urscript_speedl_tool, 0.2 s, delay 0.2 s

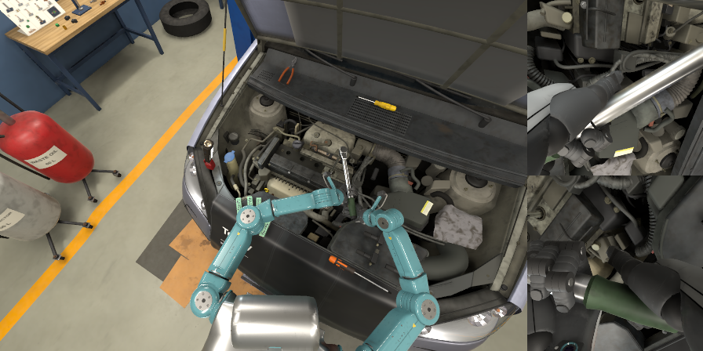R 245 987 377, -84 23 49, 26 96 0, 0, tips 65 95 79, 22 51 80, 5 46 74. L 348 949 441, 96 -7 28, -4 -99 -11, 0, tips 65 -96 80, 22 -35 63, 5 -37 54. Base. Camera 2006, -6 88 48, 100 7 0

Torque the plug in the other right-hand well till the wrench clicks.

speedl(in_tool([-0.012, -0.016, 0.045, 0.00, 0.19, 0.07]), a=5) # right
rq_move(255) # right
set_thumb([0.000, 0.000, 0.000]) # right
set_index([0.000, 0.000, 0.000]) # right
set_middle([0.000, 0.000, 0.000]) # right
speedl(in_tool([0.000, -0.001, -0.039, 0.03, -0.22, -0.02]), a=5) # left
rq_move(255) # left
set_thumb([0.000, 0.000, 0.000]) # left
set_index([0.000, 0.000, 0.000]) # left
set_middle([0.000, 0.000, 0.000]) # left
set_base([0.000, 0.000, 0.00])
